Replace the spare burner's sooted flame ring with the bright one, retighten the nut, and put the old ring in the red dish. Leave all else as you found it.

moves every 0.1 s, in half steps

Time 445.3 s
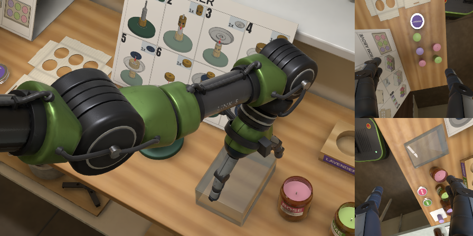C553 R519730388500600500578500563126t500425646i512574647m488574647e465644354 L348730530500600500422500437126t500575645i512426647m488426647e346658457

R497498497t500501500i500499500m500499500 L499498498
Rt500509500i500491500m500491500 L497498495506502500500
Rt500512500i500488500m500488500 L495500490514506496500
Rt500511499i500489499m500489499 L490496476527508493500
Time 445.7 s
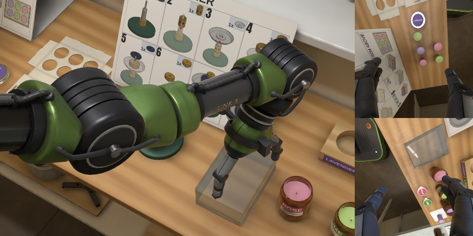C553 R519730389500600500578500563111t500435646i512563647m488563647e465644354 L347731529501600504421503439126t500575645i512426647m488426647e345660454

Rt500510499i500490499m500490499 L486486456540510491500
Rt500511500i500489500m500489500 L483472439551510490500
Rt500512500i500488500m500488500 L482454420553506491500
Rt500512500i500488500m500488500 L483440409548502492500
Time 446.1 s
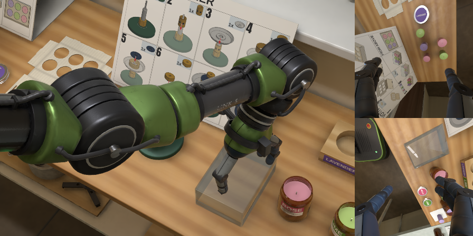C553 R519730388500600500578500563084t500449645i512550647m488550647e465644354 L345726520507595531419523446126t500575645i512426647m488426647e341673431

Rt500512500i500488500m500488500 L488444421537500494500
Rt500512500i500488500m500488500 L492458443525498495500
R499498498t500512500i500488500m500488500 L497478470513498498500
Rt500512500i500488500m500488500
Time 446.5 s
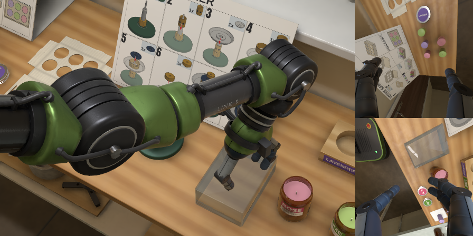C553 R519730388500600500578500563055t500463646i512535647m488535647e465644354 L344719511509589544420533450126t500575645i512426647m488426647e338677412

Rt500512500i500488500m500488500
Rt500512497i500491498m500491498
Rt500503500i500497500m500497500
Rt500510497i500492498m500492498
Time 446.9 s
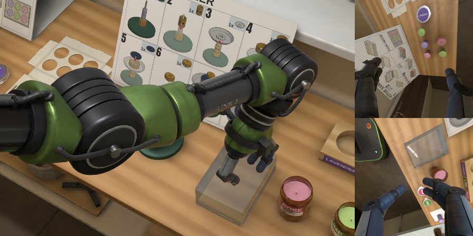C553 R519730388500600500578500563035t500474644i512526646m488526646e465644354 L344719511509589544420533450126t500575645i512426647m488426647e337677411

Rt500522492i500482495m500482495
Rt500505499i500496499m500496499 L499498498
Rt500490503i500506502m500506502 L497498497
hold
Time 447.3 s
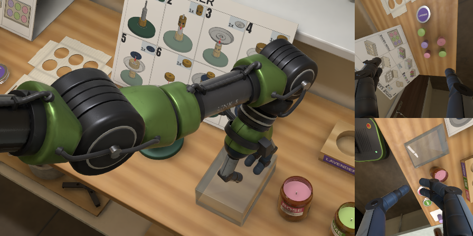C553 R519730388500600500578500563025t500479644i512521645m488521645e465644354 L344719511509589544420533450126t500575645i512426647m488426647e337677411

Rt500491503
L499498498
hold
hold
B502501500
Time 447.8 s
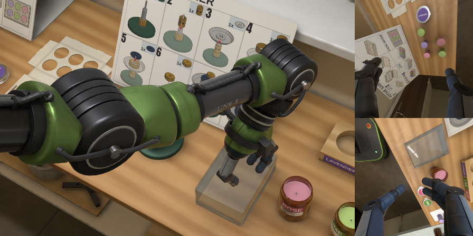C553 R519730388500600500578500563034t500473646i512525646m488525646e465644354 L343719511509589544420533450126t500575645i512426647m488426647e337677411

B510504500
B521509500
B532513500
B541517501
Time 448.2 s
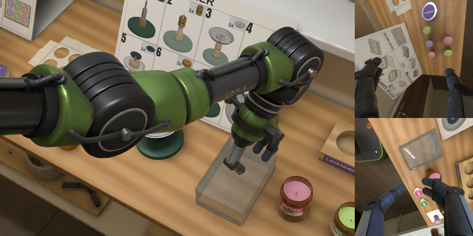C553 R523730396500600500578500563035t500473646i512525646m488525646e469643362 L348718519509589544420533450126t500575645i512426647m488426647e341677419

B547520501
B550521501
B549520500
B545518500
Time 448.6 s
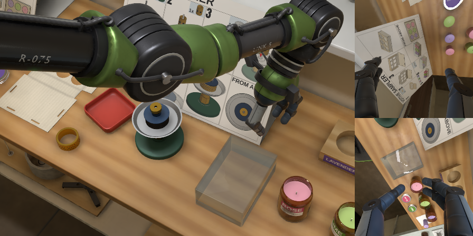C553 R535731418500600499578501563035t500473646i512525646m488525646e480644381 L359720540509589544420532449126t500575645i512426647m488426647e352677437

B537516500
B528512501
B517507501
hold
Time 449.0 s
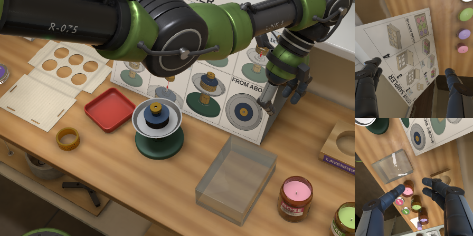C553 R540731428500600499578501563035t500473646i512525646m488525646e485645392 L364720550509589544420533449126t500575645i512426647m488426647e358677449

hold
hold
hold
hold
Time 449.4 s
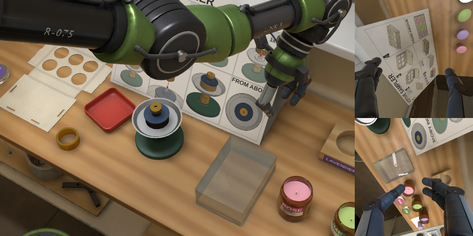C553 R539730426500600500578500563035t500473646i512525646m488525646e485644392 L363719548509589544420533449126t500575645i512426647m488426647e358677449

hold
hold
hold
hold
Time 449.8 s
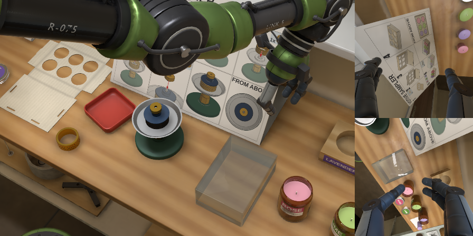C553 R540730427500600500578500563035t500473646i512525646m488525646e486644393 L364719549509589544420533449126t500575645i512426647m488426647e358677449

hold
hold
hold
hold
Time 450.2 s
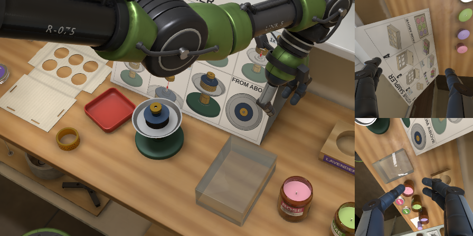C553 R539730427500600500578500563035t500473646i512525646m488525646e486644393 L363719549509589544420533449126t500575645i512426647m488426647e358677449

R491508503501502498500
R481518509501506498500
R461538520501514496500
R443554529502524494500
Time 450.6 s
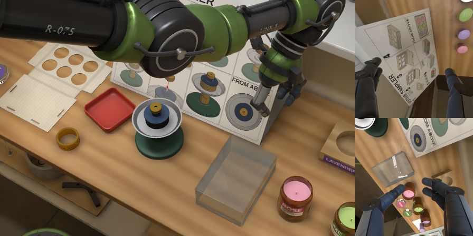C553 R536734429501600500581499559035t500473646i512525646m488525646e484645393 L364719549509589544420533449126t500575645i512426647m488426647e358677449

R423570540500536492500
R409574546500546492500
R401564545502558492500
R394550541504568495500
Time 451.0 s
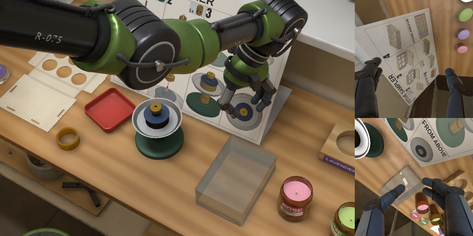C553 R522746437506600499593495535035t500473646i512525646m488525646e476652394 L363719549509589544420533449126t500575645i512426647m488426647e358677449

R391530536503576497500
R386514531504580499500
R383498528505580497500
R378488524505576497500
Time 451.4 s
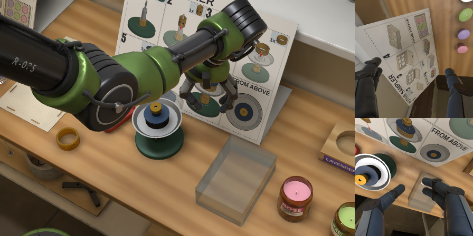C553 R503749443507600497599492491035t500473646i512525646m488525646e460665386 L363719549509589544420533449126t500575645i512426647m488426647e358677449

R375482525503574497500
R374484525503570497500
R380492525501564496500
R392500520501556496500
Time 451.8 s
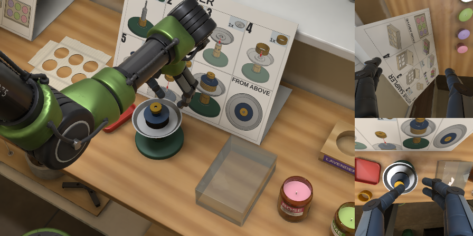C553 R483747447509599495588490453035t500473646i512525646m488525646e443674375 L363719549509589544420533449126t500575645i512426647m488426647e358677449

R421510514501540498500
R450518508500524500500
R477516501502512501500
R492510500
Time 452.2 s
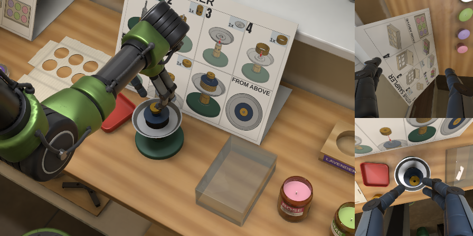C553 R474749449508599493580489441035t500473646i512525646m488525646e438675371 L363719549509589544420533449126t500575645i512426647m488426647e358677449

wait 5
R499498496
hold
hold
hold
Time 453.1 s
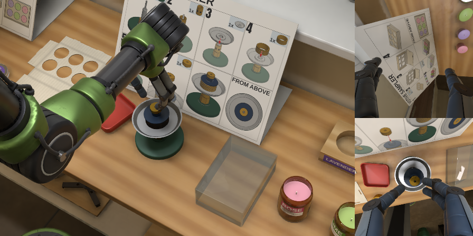C553 R474749449508599494580490440035t500473646i512525646m488525646e437676370 L363719549509589544420533449126t500575645i512426647m488426647e358677449

R501508496500494500500
R503516497500490500500
R503524497500490500500
R503526497500492500500
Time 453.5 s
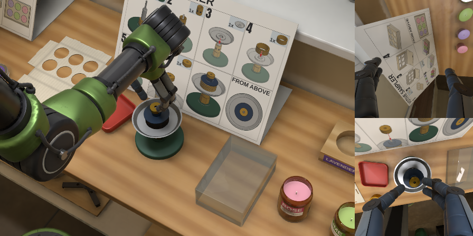C553 R474752448508599494582490444035t500473646i512525646m488525646e438675371 L363719549509589544420533449126t500575645i512426647m488426647e358677449

R501526496
R501522498t500503500i500498501m500498501
R501516498t500510497i500494499m500494499
R501510498t500503500i500498500m500498500
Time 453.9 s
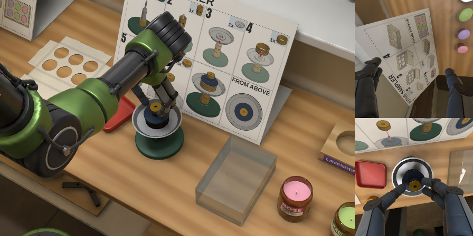C553 R475756448508599494583490445029t500477645i512523647m488523647e439675372 L363719549509589544420533449126t500575645i512426647m488426647e358677449

R499506498t500504500i500495500m500495500
Rt500502501
Rt500504500i500496500m500496500
Rt500504500i500500501m500495500
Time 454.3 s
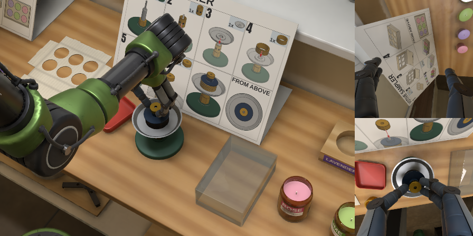C553 R475756448509599494583490445021t500481645i512520647m488519647e439675373 L363719549509589544420533449126t500575645i512426647m488426647e358677449

Rt500502499i500498499m500498499
Rt500517493i500485495m500486495
Rt500528484i500475488m500477489
Ri500476489m500477490
R501506498t500529483i500474488m500475488
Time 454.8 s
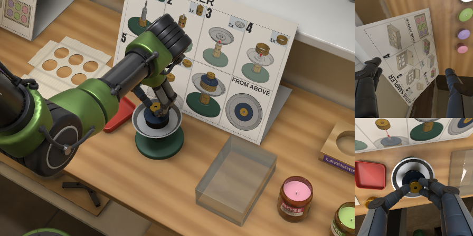C553 R475757448509599494583490445015t500485643i512517646m488516646e439675373 L363719549509589544420533449126t500575645i512426647m488426647e358677449

R501510498500498500500t500532480i500471486m500472486
R501512496500490500500t500534477i500468483m500469483
R499510496500482500500t500534478i500468484
R501510496500474500500
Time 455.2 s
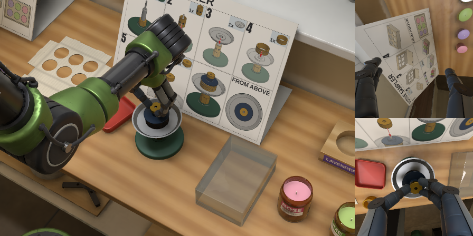C553 R475757448509599494586489450013t500486642i512517645m488516645e440674374 L363719549509589544420533449126t500575645i512426647m488426647e358677449

R501508496500470500500t500533479m500469484
R501508496500476500500
hold
hold
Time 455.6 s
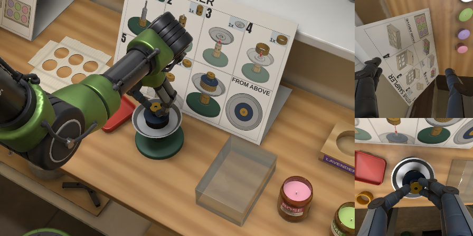C553 R474757448510599496592489461013t500486642i512517645m488516645e440674375 L363719549509589544420533449126t500575645i512426647m488426647e358677449

hold
R501508496500470500500
R502508494500444500500
R501508496502446501500
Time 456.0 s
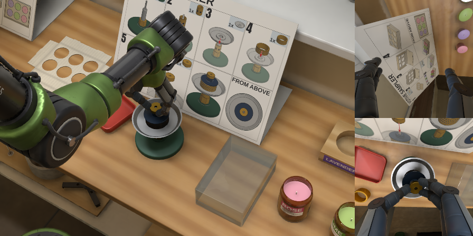C553 R474757448511599497596489473013t500486642i512517646m488516645e441674376 L363719549509589544420533449126t500575645i512426647m488426647e358677449

R501508496501466502500
hold
hold
hold
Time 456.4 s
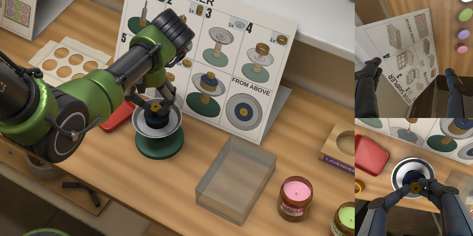C553 R474757448510599499598490486013t500486642i512517646m488516645e442673377 L363719549509589544420533449126t500575645i512426647m488426647e358677449

R501508496500448500500
R502508494501398498500
R502508494500358500500
R504508495500346500500
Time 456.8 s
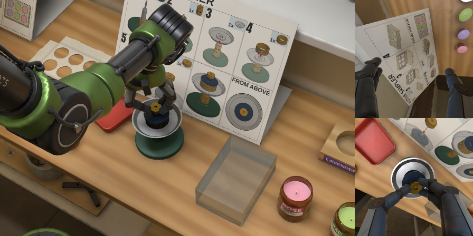C553 R475757447511599504595488529013t500486642i512516645m488516645e443672381 L363719549509589544420533449126t500575645i512426647m488426647e358677449

R504506495498344501500
R505506497498344501500t500532479i500471485m500472486
R505504497498348499500t500530482i500473487m500474488
R504500499498352499500t500529483i500475488m500475489
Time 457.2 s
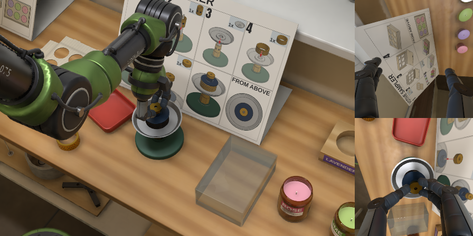C553 R475757447504599510538489592013t500486642i512516645m488515645e443670385 L363719549509589544420533449126t500575645i512426647m488426647e358677449

R502500499498358499500t500528484m500476489
R502500501498360499500i500476489
R502500501498360499500t500528485m500477490
R501500502499360498500
